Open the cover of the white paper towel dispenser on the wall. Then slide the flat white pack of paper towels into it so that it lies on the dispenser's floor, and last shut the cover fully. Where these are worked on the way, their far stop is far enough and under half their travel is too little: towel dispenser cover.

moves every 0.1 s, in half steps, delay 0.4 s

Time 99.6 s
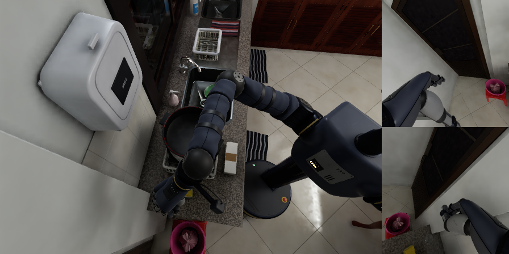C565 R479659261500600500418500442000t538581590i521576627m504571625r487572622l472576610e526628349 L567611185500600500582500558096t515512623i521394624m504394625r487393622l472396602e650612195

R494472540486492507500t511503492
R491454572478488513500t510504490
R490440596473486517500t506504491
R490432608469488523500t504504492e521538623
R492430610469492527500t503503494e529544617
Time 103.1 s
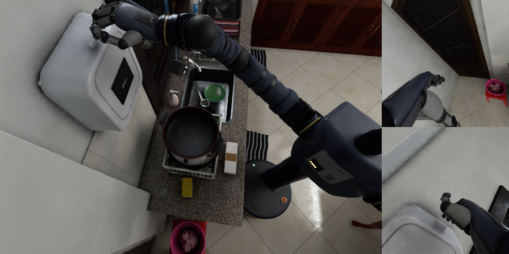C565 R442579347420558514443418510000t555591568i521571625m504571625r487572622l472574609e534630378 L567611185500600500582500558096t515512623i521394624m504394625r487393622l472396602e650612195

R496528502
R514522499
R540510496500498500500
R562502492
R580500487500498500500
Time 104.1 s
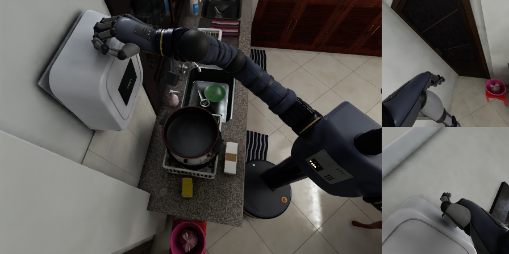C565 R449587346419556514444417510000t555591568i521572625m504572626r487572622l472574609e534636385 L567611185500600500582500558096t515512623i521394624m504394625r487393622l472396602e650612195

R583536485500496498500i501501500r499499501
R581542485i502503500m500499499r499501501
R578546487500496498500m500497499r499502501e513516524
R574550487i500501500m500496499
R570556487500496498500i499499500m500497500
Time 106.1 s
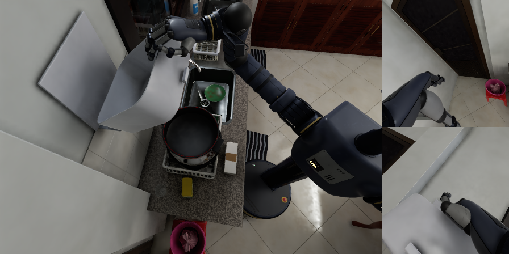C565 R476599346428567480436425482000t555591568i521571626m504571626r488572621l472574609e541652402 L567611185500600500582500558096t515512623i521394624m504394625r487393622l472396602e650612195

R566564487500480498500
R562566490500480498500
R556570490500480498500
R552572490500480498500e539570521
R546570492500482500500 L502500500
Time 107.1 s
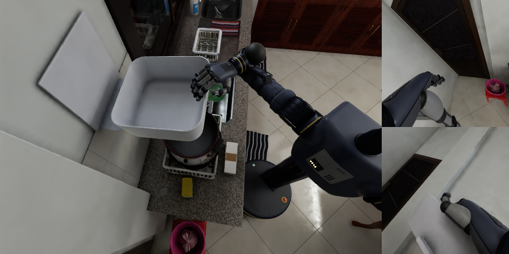C565 R506635340438566458445425463000t555591568i521571626m504571626r488572621l472574609e560686416 L567611185500600500582500558096t515512623i521394624m504394625r487393622l472396602e650612195

R505438526
R503454518
R502476508
hold
hold
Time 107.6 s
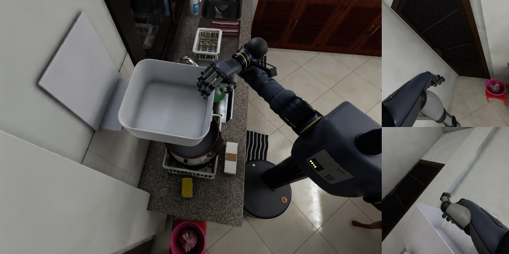C565 R510629344441567454447425459000t555591568i521571626m504571626r488572621l472574609e559684416 L567611185500600500582500558096t515512623i521394624m504394625r487393622l472396602e650612195

hold
E499507
E496528
E491560
E485594
E481622
E478639
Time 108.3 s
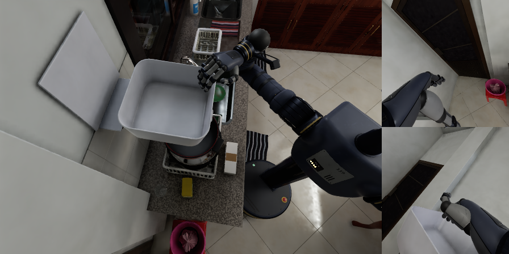C565 R510626345441567455447425459000t555591568i521571626m504571626r488572621l472574609e558682416 L567611185500600500582500558096t515512623i521394624m504394625r487393622l472396602e650612195

E477643
E479634
E482612
E488580
hold
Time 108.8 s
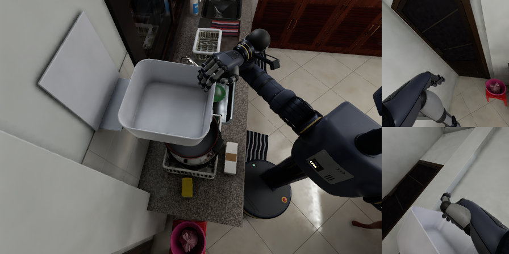C565 R510626345441567455447425459000t555591568i521571626m504571626r488572621l472574609e558682416 L567611185500600500582500558096t515512623i521394624m504394625r487393622l472396602e650612195

hold
hold
hold
hold
hold
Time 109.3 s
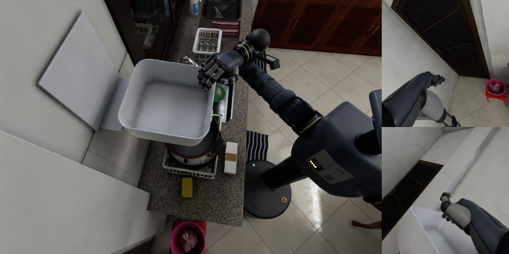C565 R510626345441567455447425460000t555591568i521571626m504571626r488572621l472574609e558682416 L567611185500600500582500558096t515512623i521394624m504394625r487393622l472396602e650612195

hold
R508500490503494495500t509492509i500504500m500504500r500504500l502505500
R517504476506486491500t514474526i500512500m500512500r500512500l500512500
R535510454511474483500t503452542i500520500m500519500r500519500l499519498
R553518432514462479500t471430546i500524500m500522500r500522500l499521495
R565526419513456475500t452431531m500520499r500520500l500516494
R568536414511454473500t457451511
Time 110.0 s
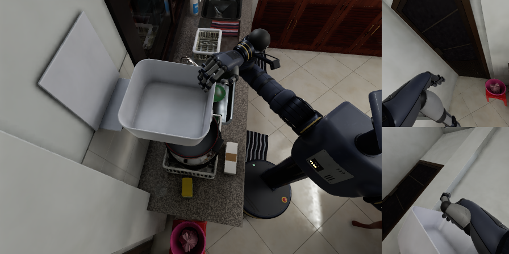C565 R511627343444569454447427457000t561586573i521574626m504574626r488575621l473577609e557680416 L567611185500600500582500558096t515512623i521394624m504394625r487393622l472396602e650612195

R566548413507456474500t479473498i500504499
R562560414505456474500t492489497
R554570417504458473500t496495499l501500500
R549578420504460473500i500501500l500499501
R543588424503462473500t498500500
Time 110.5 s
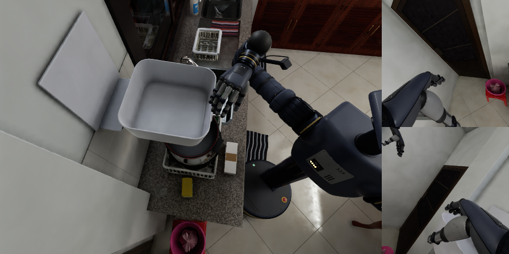C565 R527634324478582448454444431089t521497626i521601626m504603625r488604622l472602603e552672413 L567611185500600500582500558096t515512623i521394624m504394625r487393622l472396602e650612195

R538594427501466473500l500501500
R533600434499468476500l500501500
R530606439499472476500
R527610445497478478500
R526614450495484478500
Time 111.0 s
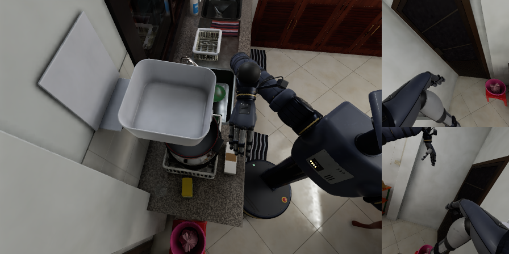C565 R542655302518585450470456415096t515490624i521604625m504603625r488604622l472602604e549670412 L567611185500600500582500558096t515512623i521394624m504394625r487393622l472396602e650612195

R526618456498490480500
R523620463498496482500e472494475 Le500500500
R524622468501502484500
R524628470503506483500
R527628474505510485500
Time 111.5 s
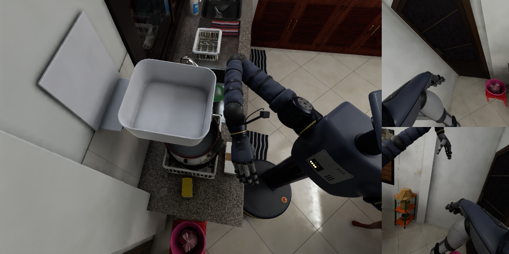C565 R551683287546577456480460410096t515490624i521603625m504604625r488604622l472603603e543669407 L567611185500600500582500558096t515512623i521394624m504394625r487393622l472396602e650612195

R524622477508514488500
R527622482510516490500
R530622486510518490500
R531622491511522492500
R532620497511528492500
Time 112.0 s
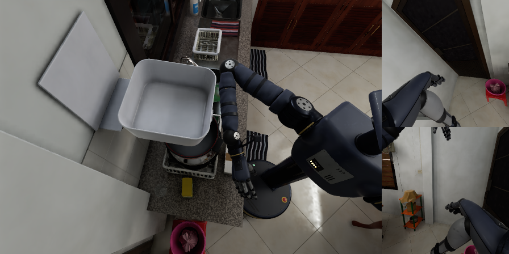C565 R558715279555570455471466411096t515490624i521603625m504604625r488604622l472603603e534671397 L567611185500600500582500558096t515512623i521394624m504394625r487393622l472396602e650612195

R531618512511534492500e499576478
R529616531511538492500e515578495
R518606557509542494500e528562515
R511592580509542496500e533540530
R502574600512542498500e538518543
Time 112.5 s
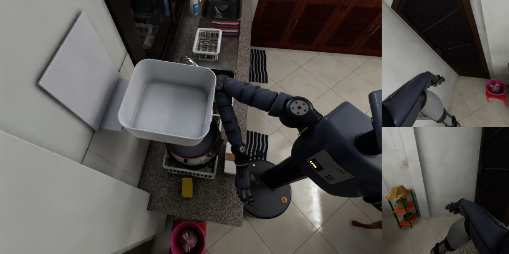C565 R566748276552569451450478416096t515490624i521603625m504604625r488604622l472603603e528687386 L567611185500600500582500558096t515512623i521394624m504394625r487393622l472396602e650612195

R496558609512540500500e537500548
R494544616510536500500e535486550
R492532618510534500500
R492522620513534501500
R493516622515534501500
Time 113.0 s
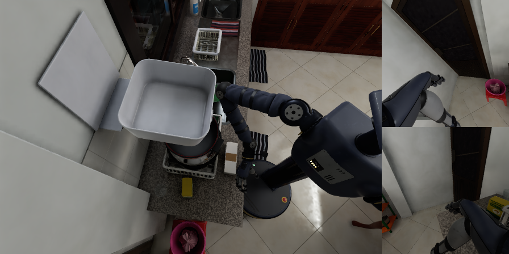C565 R569772295535572440421488439096t515490624i521603625m504604625r488604622l472603603e537696395 L567611185500600500582500558096t515512623i521394624m504394625r487393622l472396602e650612195

R493512622515536501500
R491508622515538503500
R489506621517540505500
R485508615519544504500
R480518592519546504500
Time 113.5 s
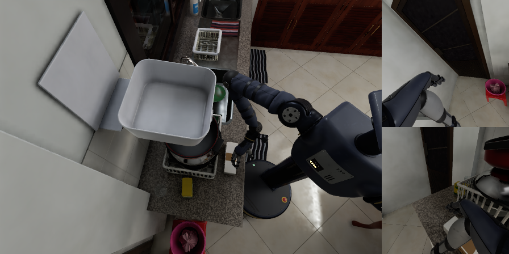C565 R566780328514579441406492467096t515490624i521603625m504604625r488604622l472603603e545688406 L567611185500600500582500558096t515512623i521394624m504394625r487393622l472396602e650612195

R479526566519544504500
R484526530515532503500
R488522502509520502500
R494514491
hold
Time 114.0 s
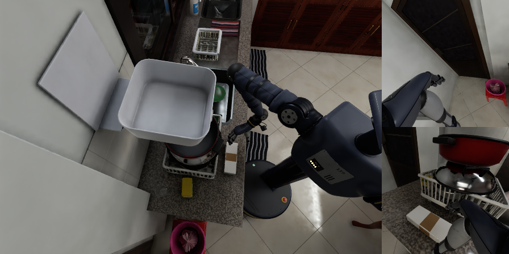C565 R561783357490588453401491504096t515490624i521603625m504604625r488604622l472603603e548687409 L567611185500600500582500558096t515512623i521394624m504394625r487393622l472396602e650612195

hold
hold
R494516493500502500500
R489534486
R488546480
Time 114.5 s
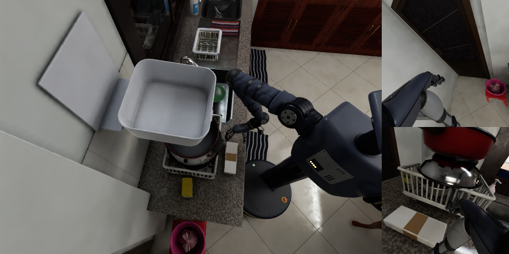C565 R559787359483590460402489516096t515490624i521603625m504604625r488604622l472603603e547691407 L567611185500600500582500558096t515512623i521394624m504394625r487393622l472396602e650612195

R488548480
R490546482500502500500
R493542485
R495540487
R498536488
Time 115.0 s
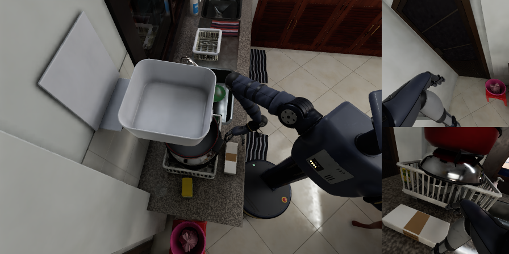C565 R557794356483590460402489517096t515490624i521603625m504604625r488604622l472603603e546699403 L567611185500600500582500558096t515512623i521394624m504394625r487393622l472396602e650612195

R500530490
R500524492
R499514496
hold
hold
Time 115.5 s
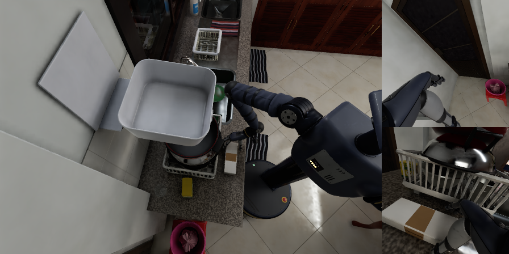C565 R555805352482590460402489518096t515490624i521603625m504604625r488604622l472603603e547708398 L567611185500600500582500558096t515512623i521394624m504394625r487393622l472396602e650612195

hold
Rt500511501i500492501m500491501r500492500l500496502
Rt500515501i500489501m500487501r500488500l500493504
Rt500513500i500489500m500488500r500488500
Rt500510499i500492499m500489499r500488500l501494503
Rt500506500i500491500m500490500r500490500l501492503
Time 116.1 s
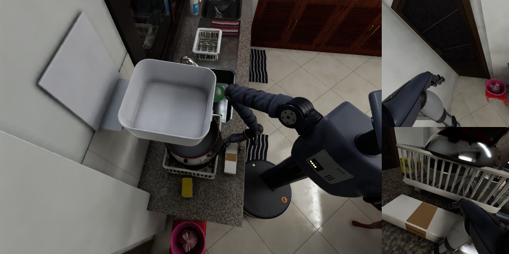C565 R555807352482590460402489518092t515493624i521601626m504601625r488602622l472602604e547709397 L567611185500600500582500558096t515512623i521394624m504394625r487393622l472396602e650612195

Rt500507500i500496500m500495500r500495500l500490502
Rt499503500i500496500m500495500r500496500
Rt499501500i500497500l500496500
Ri500496500
Ri500501500m500499500r500497500
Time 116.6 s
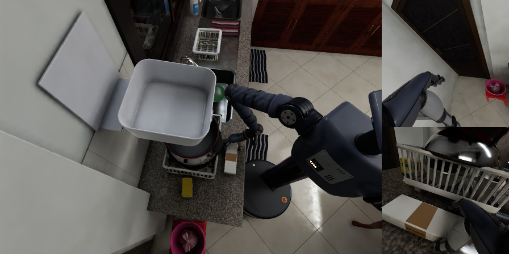C565 R555807352482590460402489518066t516505624i521587626m504585626r488586622l473588609e547709397 L567611185500600500582500558096t515512623i521394624m504394625r487393622l472396602e650612195

Rt500520500i500493500m500496499r500496500l500497500
Rt502537495i500484498m500491498
Rt503548489i500476497m501487498r500496500
Ri500478496m501486498r500492500l500494500
R501490504t500526493i500482497m500487498r500488500l500490500
R502472508t499514497i500487498m500489499r500487500l500488500
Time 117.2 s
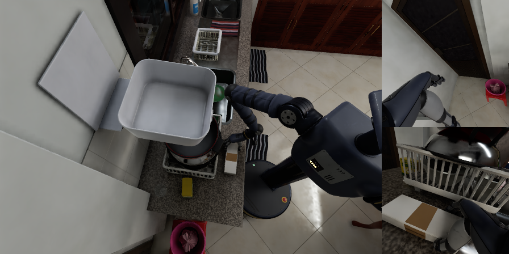C565 R555807352482590460402489518054t516513624i521582625m504581625r488583622l472583609e547709397 L567611185500600500582500558096t515512623i521394624m504394625r487393622l472396602e650612195

R505456513t498507499i500491499m500492500r500489499l501491500
R508444519t498506499i500493499r500496499l501493500
R515438521t498506499i500494500m500496500r501497499
R523434520t498507499i500496500
R524442515t498507499m500497499r500499500
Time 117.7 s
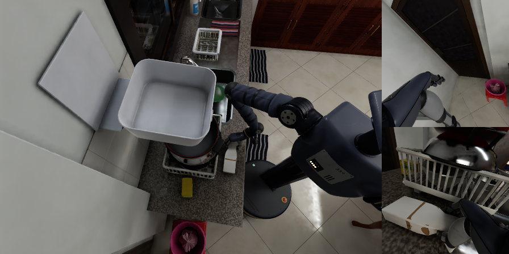C565 R555802353482590460402489518033t518524624i521573625m504571625r487572622l472572609e547705400 L567611185500600500582500558096t515512623i521394624m504394625r487393622l472396602e650612195

R517460511t498508499i500496499
R509478506t498509499
Rt498509499i500497499m500497499
hold
hold
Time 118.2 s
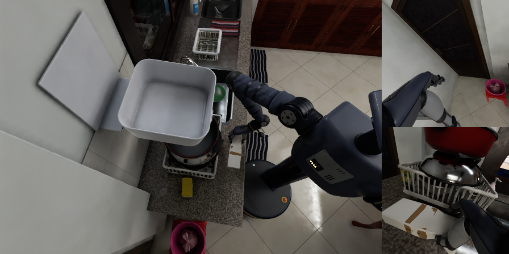C565 R560787358482590460402489518044t517514625i521574626m504571626r487573622l472569609e548694406 L567611185500600500582500558096t515512623i521394624m504394625r487393622l472396602e650612195

Rt499510500i500496500
E499492
E496468
Rt499512499 E493435
E490406
E489394
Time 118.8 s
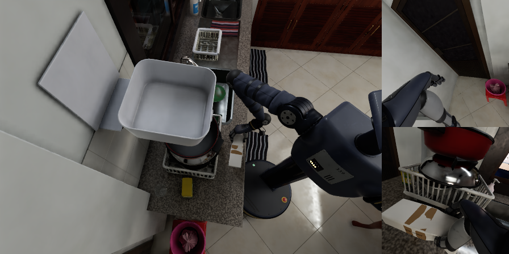C565 R561786358482590460402489518049t516510625i521576626m504572626r487573622l472569609e548693407 L567611185500600500582500558096t515512623i521394624m504394625r487393622l472396602e650612195

E489403
E492432
hold
hold
hold
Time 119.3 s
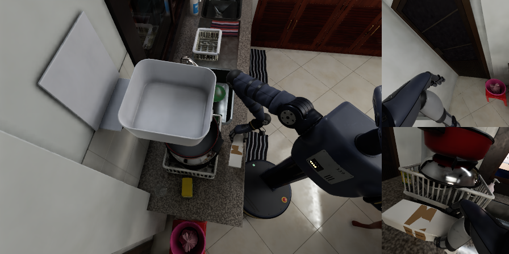C565 R560786358482590460402489518049t517510625i521576626m504572626r487573622l472569609e548693407 L567611185500600500582500558096t515512623i521394624m504394625r487393622l472396602e650612195

hold
hold
hold
R501478504498494499500
R499454511496486499500
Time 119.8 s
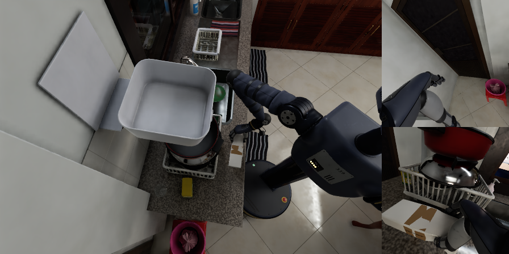C565 R560786358482590460402489518049t517510625i521576626m504572626r487573622l472569609e548693407 L567611185500600500582500558096t515512623i521394624m504394625r487393622l472396602e650612195

R496430538494484502500
R496418568495486504500
R498416590499490502500
R498420598505494503500
R492422600509500504500
R486426599513504503500
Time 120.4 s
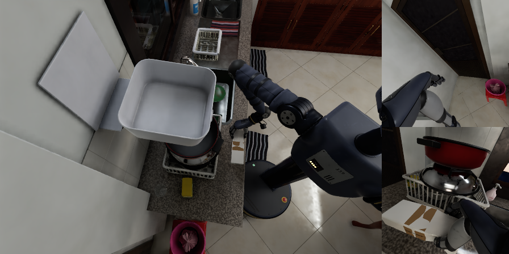C565 R560773366486589456401489508049t517510625i521576626m504572626r487573622l472569609e551674413 L567612185500600500582500558096t515512623i521394624m504394625r487393622l472396602e650612195

R475430598519508503500
R465432597524510506500e514408469
R453438594529516507500
R443444593529520508500
R433450589527522509500
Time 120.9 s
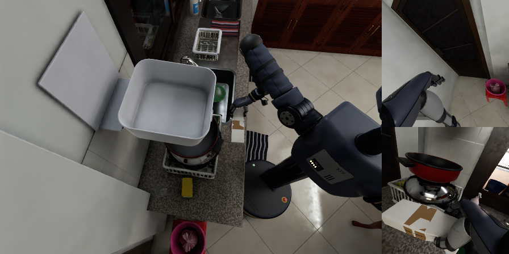C565 R557752393484593466401486507049t517510625i521576626m504572626r487573622l472569609e558642411 L567611185500600500582500558096t515512623i521394624m504394625r487393622l472396602e650612195

R427456587525524510500
R419462583522526506500
R410466579516524504500
R401470569509522504500
R392472561503522503500
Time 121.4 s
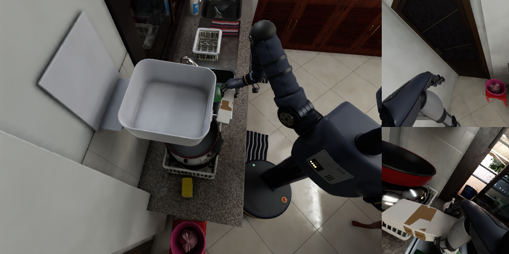C565 R541738418474596494405476520049t517510625i521576626m504572626r487573622l472569609e562624403 L567611185500600500582500558096t515512623i521394624m504394625r487393622l472396602e650612195

R387472550497520505500
R385470540493520504500
R383464528489518505500
R383456518487516506500
R389444510488516508500
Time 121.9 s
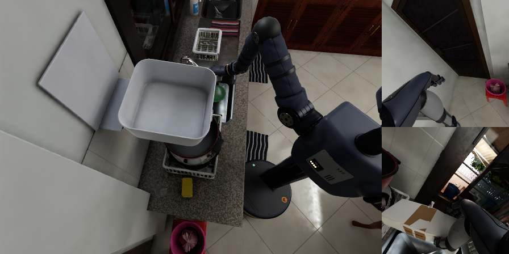C565 R514730437471596505412471537049t517510625i521576626m504572626r487573622l472569609e561620398 L567611185500600500582500558096t515512623i521394624m504394625r487393622l472396602e650612195

R395432504488514508500
R406418497488512510500
R417406494491508511500
R432396494492506510500
R443388495493504510500
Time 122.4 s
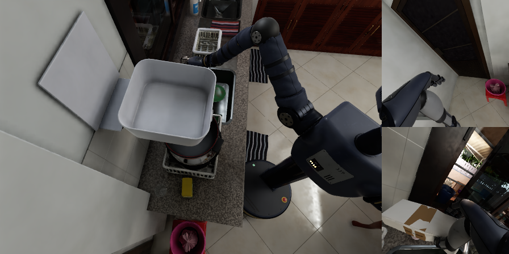C565 R483716442467594499420472553049t517510625i521576626m504572626r487573622l472569609e561620399 L567611185500600500582500558096t515512623i521394624m504394625r487393622l472396602e650612195

R453382494495502512500
R463380494497498511500
R471378492495494512500e543524534
R478376489493490512500e534530534
R487376485491486513500e526534532
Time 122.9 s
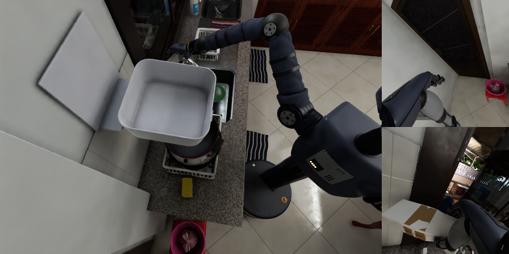C565 R465688440458591494425469559049t517510625i521576626m504572626r487573622l472569609e572620405 L567611185500600500582500558096t515512623i521394624m504394625r487393622l472396602e650612195

R494378479487480512500e515542531
R494392471482474511500
R490412465482470509500
R486452471483478507500
R481486478488488501500
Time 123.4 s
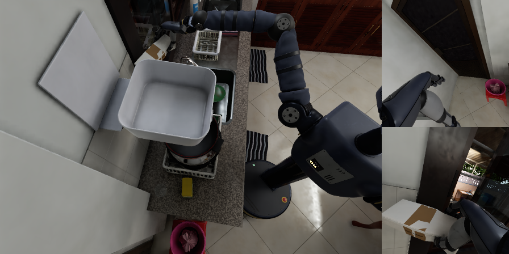C565 R459655436450585483423466554049t517510625i521576626m504572626r487573622l472569609e580628413 L567611185500600500582500558096t515512623i521394624m504394625r487393622l472396602e650612195

R486500487494494500500
hold
hold
hold
hold
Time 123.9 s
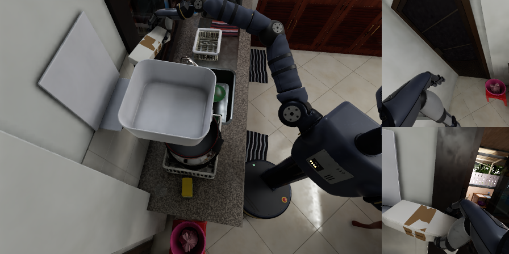C565 R456643429451580464416469544049t517510625i521576626m504572626r487573622l472569609e574636416 L567611185500600500582500558096t515512623i521394624m504394625r487393622l472396602e650612195

hold
hold
R484502481499496498500
R471500462499492498500
R456502448500488500500
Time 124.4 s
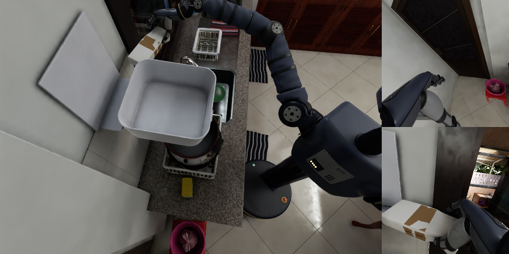C565 R456643429451579464416468544049t517510625i521576626m504572626r487573622l472569609e574637416 L567611185500600500582500558096t515512623i521394624m504394625r487393622l472396602e650612195

R449502437501486502500e451502480
R448504433500486500500e450500477
R453502436500486500500e452502476
R460504436500488500500e459504478
R464504439501488502500e465502479
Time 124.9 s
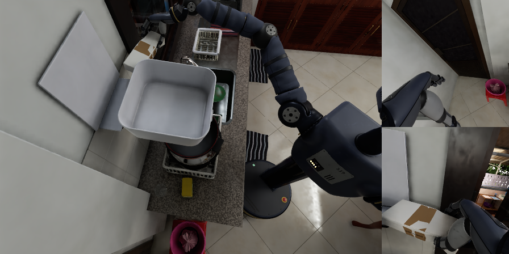C565 R448643418455580460412469537049t517510625i521576626m504572626r487573622l472569609e565637413 L567611185500600500582500558096t515512623i521394624m504394625r487393622l472396602e650612195

R469504440501490502500e467494478
R471504442500490500500
R475506447502492499500
R479512456506496498500
R487512466506500500500
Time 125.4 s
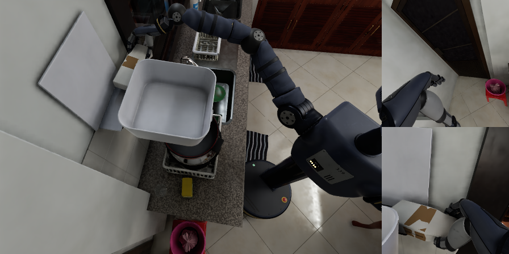C565 R437645401460580456409469526049t517510625i521576626m504572626r487573622l472569609e554637406 L567611185500600500582500558096t515512623i521394624m504394625r487393622l472396602e650612195

R493512475506500500500
hold
R501500498
hold
R500500500
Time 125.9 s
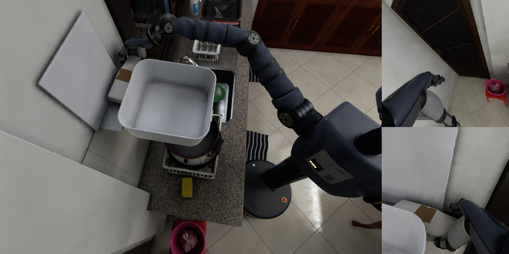C565 R432648390462583459408469522049t517510625i521576626m504572626r487573622l472569609e550635402 L567612185500600500582500558096t515512623i521394624m504394625r487393622l472396602e650612195

Rt498511499i500496499m500498499
Rt498506500i500502500m500504500r500504500l500504501
Rt498496500i500512500m500514500r500515500l500515501
Rt499491500i500517500m501520500r501519500l500524498
Rt499492499i500514499m501517499r501517499l501518496
Rt499494499m501512499r500509499l502510496
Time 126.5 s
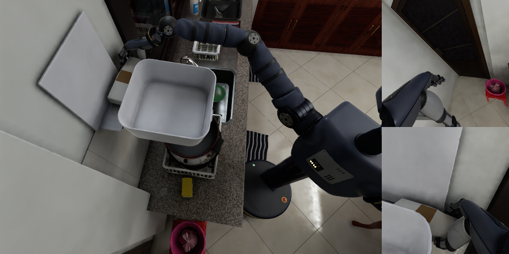C565 R432648390462583459408468521051t516509625i521577626m503574626r487574622l472571610e550635402 L567611185500600500582500558096t515512623i521394624m504394625r487393622l472396602e650612195

R500498500t500497500i500502500m500504500r500503499l501504499
R504486507498500499500t500499500m500499500l500500501
R508474514494500500500t500501500
R511466526487502497500l499500500
R514468536484502494500
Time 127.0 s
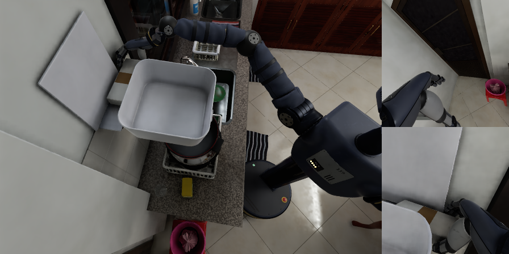C565 R432648390462583459408468521084t515498624i521596625m504597625r487596622l473596606e550635402 L567611185500600500582500558096t515512623i521394624m504394625r487393622l472396602e650612195

R511476532486502494500
R506486521491500496500
R503492510496500499500
hold
hold
